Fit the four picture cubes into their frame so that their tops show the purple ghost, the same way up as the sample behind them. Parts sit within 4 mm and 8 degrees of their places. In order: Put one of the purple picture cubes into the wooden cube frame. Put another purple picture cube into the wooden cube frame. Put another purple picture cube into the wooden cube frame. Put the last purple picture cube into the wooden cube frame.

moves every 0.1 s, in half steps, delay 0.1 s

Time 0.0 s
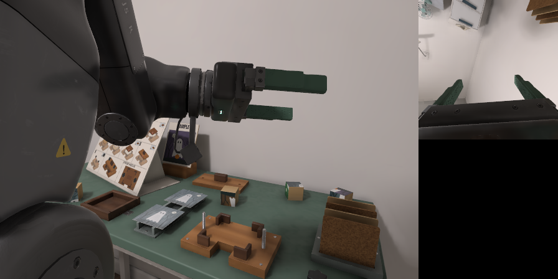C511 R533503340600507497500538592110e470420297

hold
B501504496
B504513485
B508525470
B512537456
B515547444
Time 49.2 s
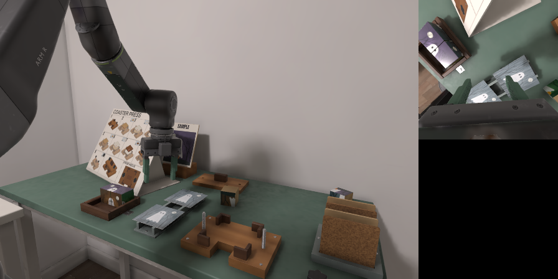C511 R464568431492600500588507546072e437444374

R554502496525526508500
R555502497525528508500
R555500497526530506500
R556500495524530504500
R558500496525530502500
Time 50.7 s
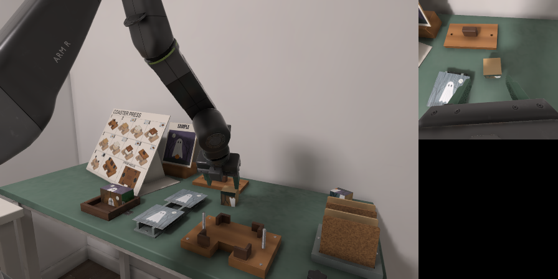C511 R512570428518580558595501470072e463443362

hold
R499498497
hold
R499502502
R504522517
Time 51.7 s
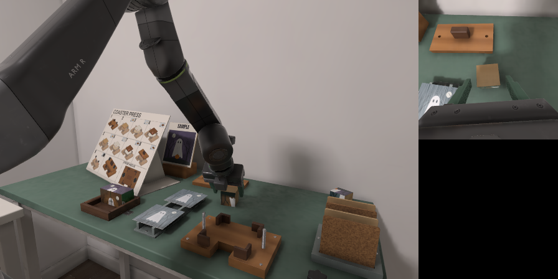C511 R516580436520579558594500467072e467451369

R502514510
R501510509
R502508505
R501506503
hold
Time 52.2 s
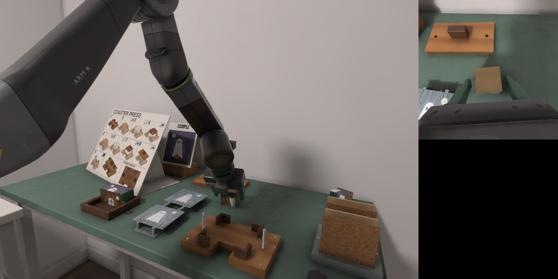C511 R516584439520579558594501467072e469455372

hold
R498498499500500500460
R498498499500500500460
R498498499500500500460
hold
R499498497500500500460
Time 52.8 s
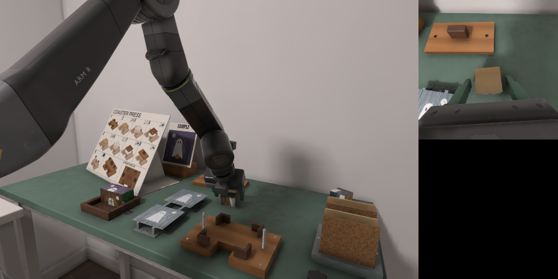C511 R516584439520579558594501467067e469456373

R499498497500500500460
R500498500500500500490
R500498500500500500490
R498498499500500500490
hold
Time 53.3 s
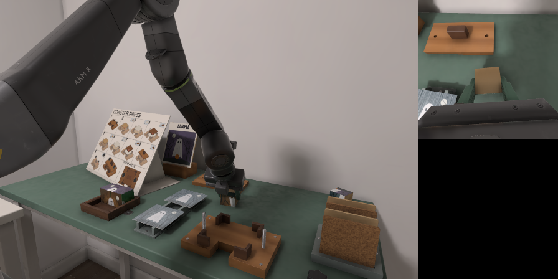C511 R516584439520579558594501467047e469456373

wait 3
R498476499497492501500
R496454498493484501500
R495458496487478501500
R494478498482472501500
R496492500478470501500
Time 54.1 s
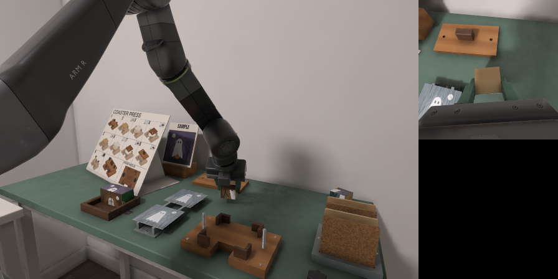C511 R516577439513582556597500477047e467452370

R496494498476470501500
R495494496476470501500
R498496495475470498500
R498496495473472497500
R497496497471474497500
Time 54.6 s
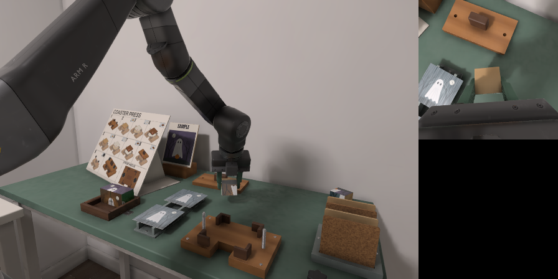C511 R515576438499593538600498506047e467454372

R498496495472476495500
R500494494471478492500
R500494494469478491500
R500494494467480491500
R500494494467482491500
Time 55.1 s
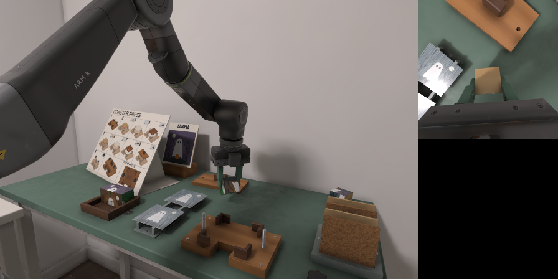C511 R515575437499599510596498528047e465459378

R500494494467484491500
R503494493468484489500
R503492493467486486500
R505490493465488485500
R504492495466490483500
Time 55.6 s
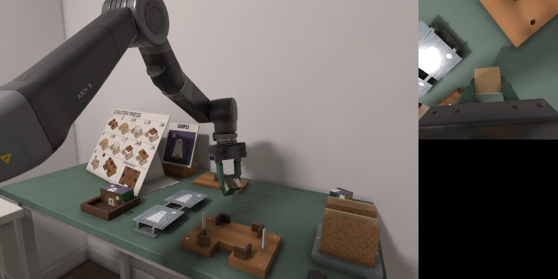C511 R516573435510598480590500543047e462466386

R505492493466490483500
R503490493466492483500
R505492493467494482500
R504496495467496480500
R505506498467496480500
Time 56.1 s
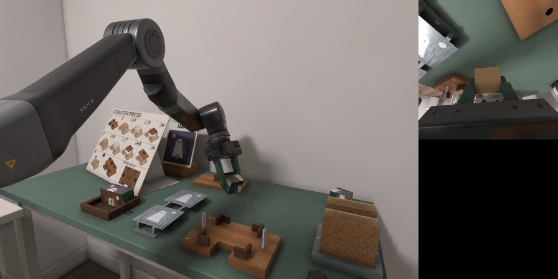C511 R518571434527584452587501550047e458477395

R504516500469498481500
R504532502475500483500
R504542502481500488500
R502538501488498493500
R500530500495498496500
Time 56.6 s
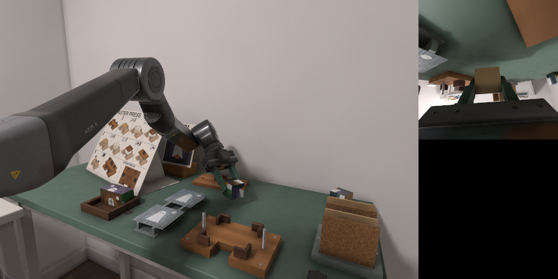C511 R519577435539564433586501551047e457496404

R500522500499500497500
R501518498
R501510498498500499500
R501504498500500500525
hold
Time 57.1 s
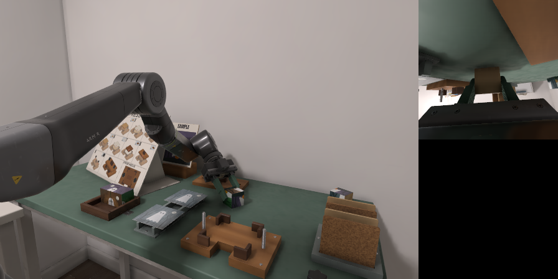C511 R519584435541561432586500551047e457502406

R499500497500500500500
hold
hold
hold
R505470487
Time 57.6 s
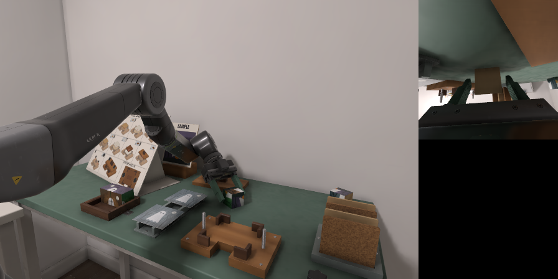C511 R519584435541561432586500551072e457502406

R513440475503500503500
R519424465508502512500
R519428460511504520500
R515446465515504526500
R508470475521504528500
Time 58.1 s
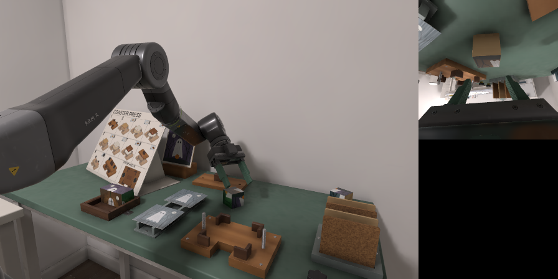C511 R523569428533569435586506550072e460486399

R504488484523502529500
R502498490522500531500
R499504493523500529500
R500506496523500527500
R497506497525500528500
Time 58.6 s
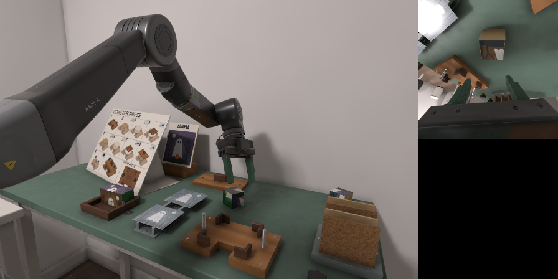C511 R524567425511586451583519552072e466475390

R497508497526500526500
R499506497527500524500
R499506497529500525500
R499506497529500525500
R497504497529502523500
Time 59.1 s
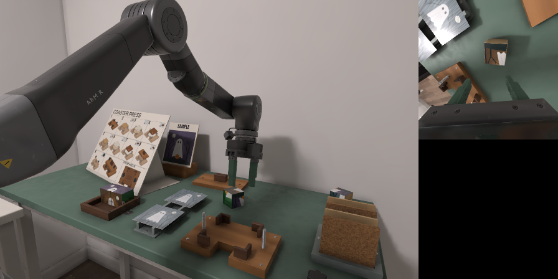C511 R524570424489596474578525558072e472469383

R497506497530502521500
R499506497531502519500
R501504498532504518500
R501502498534506517500
R499502497534506517500
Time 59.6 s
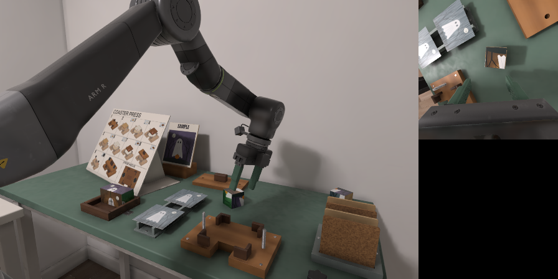C511 R524571424471596502575522563072e479465375

R501502498533506514500
R503502499532510511500
R503502497534512512500
R502502496535512510500
R503502497533514509500
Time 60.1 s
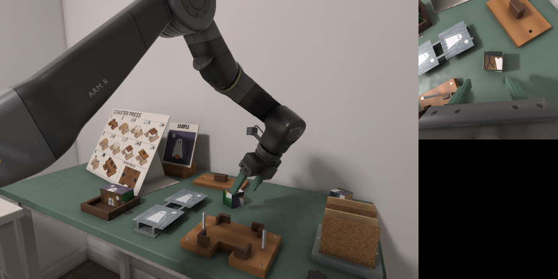C511 R525573424461586534578511562072e485463366

R505500498530516506500
R506500496526516505500
R503500497523512503500
R501500498516510503500
R501500498508506501500
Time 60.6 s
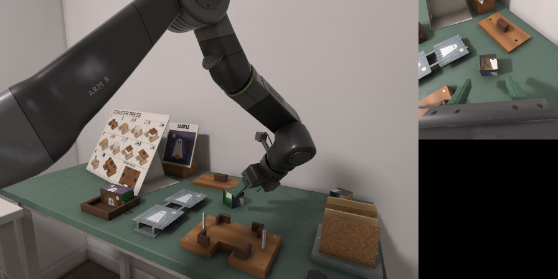C511 R526573423463572558585501553072e491462359

hold
R498498499
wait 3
R496498498
hold
R496498500
hold
hold
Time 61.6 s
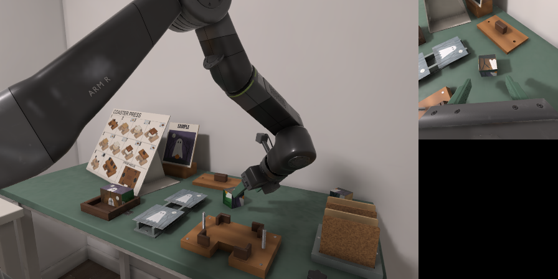C511 R526573423463571560586500552072e491462358

hold
R486520518
R476540536503498499500
R475542539
R481530531
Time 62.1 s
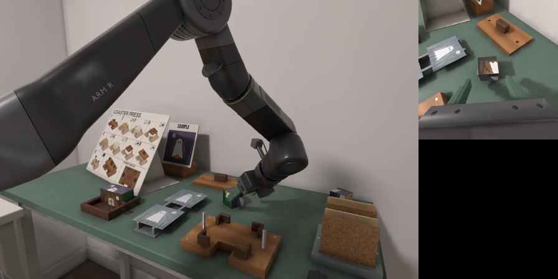C511 R523579428463570561585500552072e491465361

R484522522
R487518516
R491514511
R492508508
R493504506
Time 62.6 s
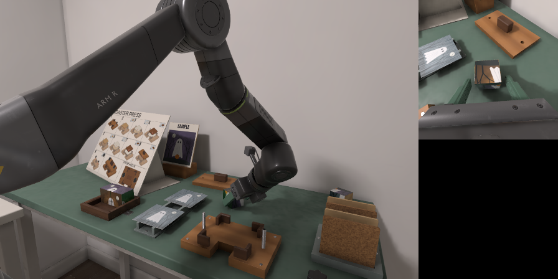C511 R520585433463570561585500552072e491470366

R493504506
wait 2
R498498499500500500460
R498498499500500500460
R498498499500500500460
hold
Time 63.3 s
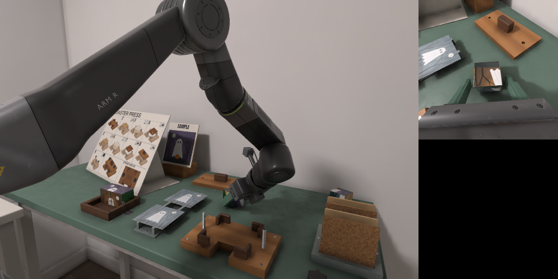C511 R520586434463570561585500552072e491470367

R498498499500500500460
R498500499500500500460
R498498499500500500490
R498498499500500500490
R498498499500500500490
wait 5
R494472498497498497500
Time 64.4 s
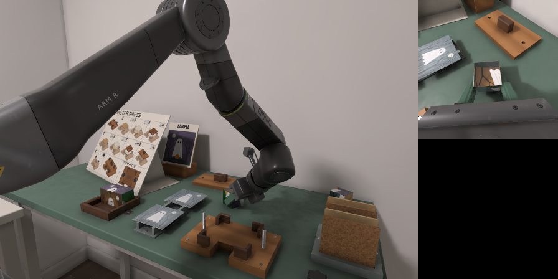C511 R520586434463570561585500552047e491470367

R489444495493494491500
R477422493487490484500
R469420491483486480500
R465434490479484478500
R463454489475484477500
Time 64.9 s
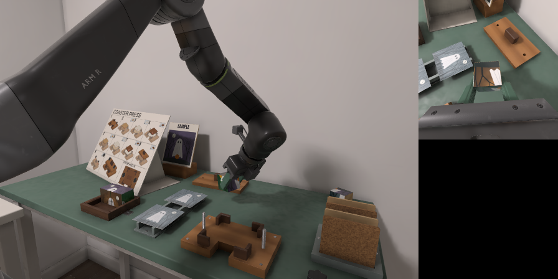C511 R515570433468580550580495559047e481458365

R463474489475482477500
R462486488476482475500
R462494486475484477500
R462496486475484477500
R463498489476482475500
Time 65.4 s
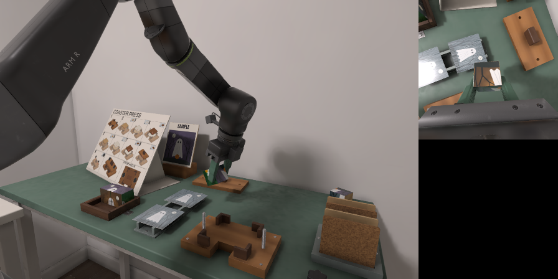C511 R505565430481595526569494573047e465448366

R463498489479480474500
R463496489479480474500
R464496487480480474500
R465496490483480473500
R465496490483478473500
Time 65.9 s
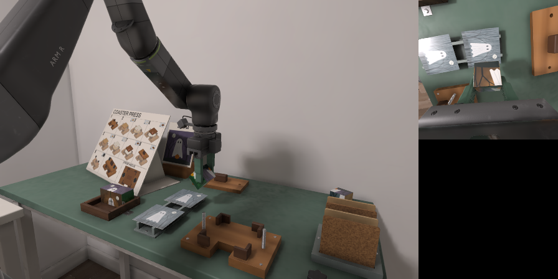C511 R496564427502600504552495585047e452444370

R465494490483478473500
R467494491485478474500
R467494491487476473500
R464494492489474474500
R464494492489474476500
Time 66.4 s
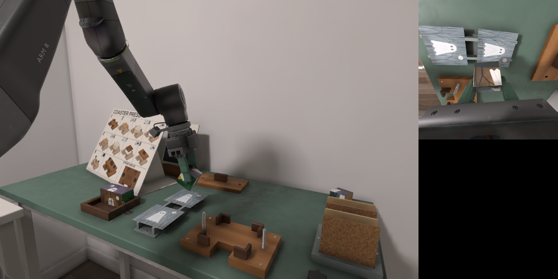C511 R487563425528596494532497595047e440442371

R466494494490472476500
R466494494492472477500
R464492493495472476500
R463492495494470478500
R463494495496468479500
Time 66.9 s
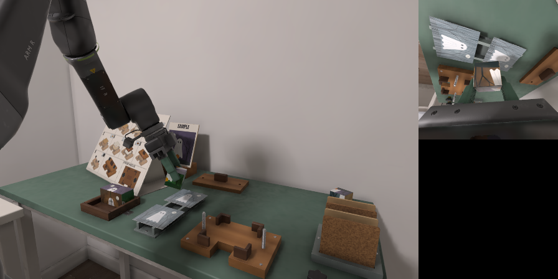C511 R477562424550587497505500600047e430440371

R460494496497468481500
R458492497499466482500
R458492497499466482500
R456494497500466485500
R453494498501464487500
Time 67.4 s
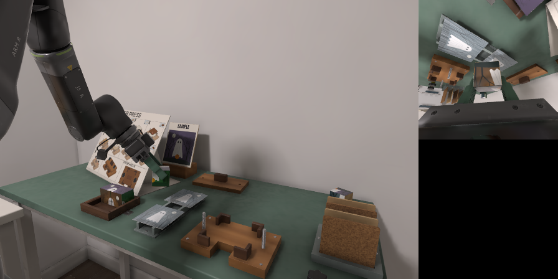C511 R466560423563576513475504597047e423438369

R451492499502464490500
R449492498504464491500
R445494496505462493500
R442494498506462496500
R440494499507462499500
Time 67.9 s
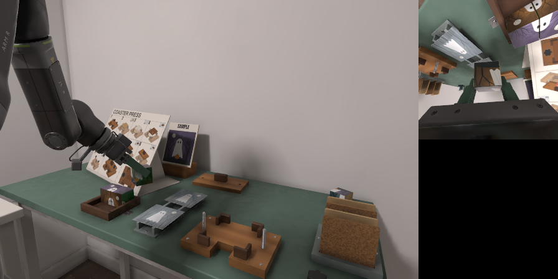C511 R451558423561570537444506583047e419436365

R438494498508462501500
R436496497507462503500
R436506497502464505500
R441520497500466506500
R451530497498472506500
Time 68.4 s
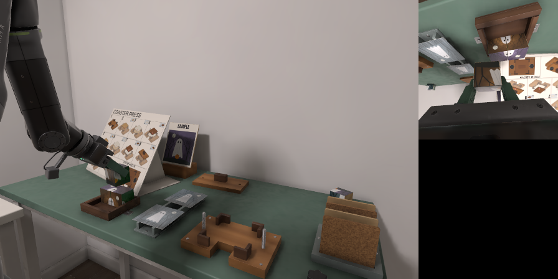C511 R434559423544568558419501559047e419433360

R467534497496480505500
R484522497497490503500
R496508498
R501500498
hold
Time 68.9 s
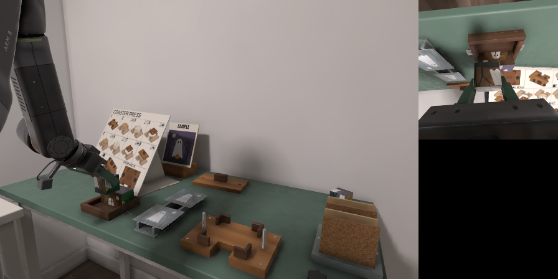C511 R428565422534571562413500549047e420436365

hold
hold
R503498499
hold
R503498499
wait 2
R501518498
R503538499
R502548501
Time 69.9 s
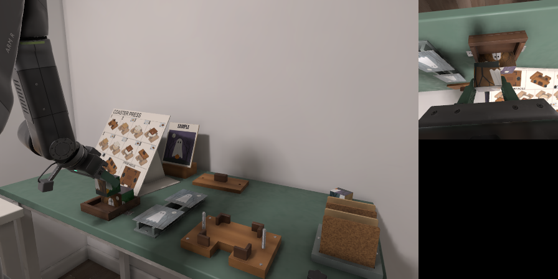C511 R428567422534571562413500549047e421437366

R500544500
R500538500
R499532502
R500524500
R499520497
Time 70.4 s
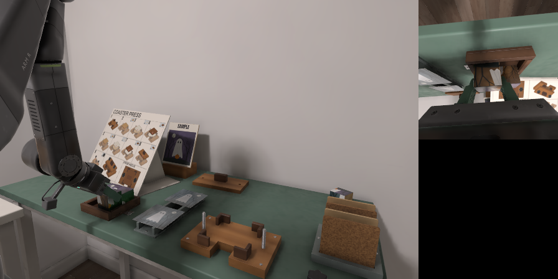C511 R428578423535571562413500549047e422446379

R501512498
R501504498500500500513
hold
hold
hold
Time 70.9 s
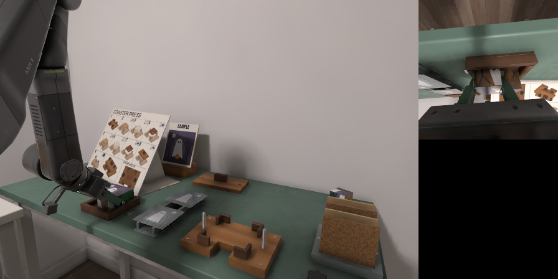C511 R428581423535571562413500549047e422449382

hold
hold
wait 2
R489474480
R479448463501502503500
R481430457507510505500
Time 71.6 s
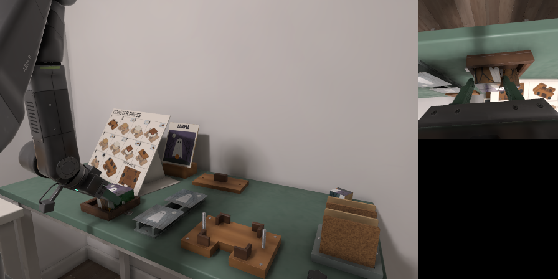C511 R427577421534571562413500549060e421447380

R495428465510518508512
R521448481509526510500
R546474493506534511500
R561492500504538510500
R565498501504536510500
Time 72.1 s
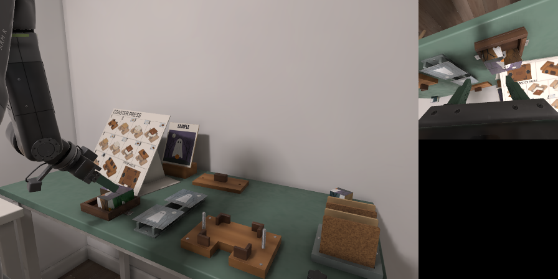C511 R431564415542570558426489567072e418435363

R566502502504536510500
R567502500504536510500
R565504499506536511500
R564502498507536509500
R563502500507536509500
